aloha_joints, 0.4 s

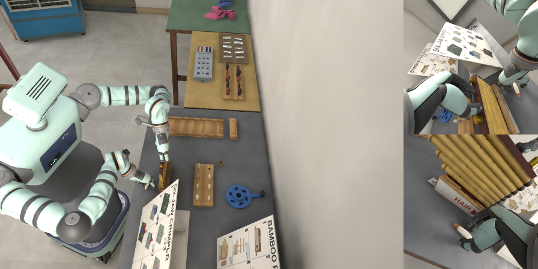R joints 104 29 -87 114 80 -101 138, 458 65 15, -1 3 -100, 99 13 0, 24, tips 13 21 104, 18 58 105, 4 58 105. L joints 74 56 -25 114 117 -111 51, 511 135 172, -4 4 -100, -64 77 6, 21, tips 13 -22 104, 18 -55 105, 3 -57 106. Torso joints 138. Base. Camera 837 -374 1063, -20 59 -78, 93 37 5
[1.300, 0.980, -0.439, 1.991, 2.040, -1.933, 0.887, 0.26, 0.013, -0.022, 0.104, 0.018, -0.055, 0.105, 0.003, -0.057, 0.106, 1.823, 0.503, -1.515, 1.989, 1.403, -1.768, 2.412, 0.30, 0.013, 0.021, 0.104, 0.018, 0.058, 0.105, 0.004, 0.058, 0.105, 0.138, 0.000, 0.000, 0.000]

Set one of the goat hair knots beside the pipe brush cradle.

[1.293, 0.977, -0.449, 1.991, 2.033, -1.937, 0.885, 0.32, 0.013, -0.022, 0.104, 0.018, -0.064, 0.107, 0.003, -0.057, 0.106, 1.822, 0.504, -1.514, 1.987, 1.402, -1.766, 2.410, 0.19, 0.013, 0.026, 0.104, 0.018, 0.053, 0.105, 0.004, 0.054, 0.105, 0.137, 0.000, 0.000, 0.000]
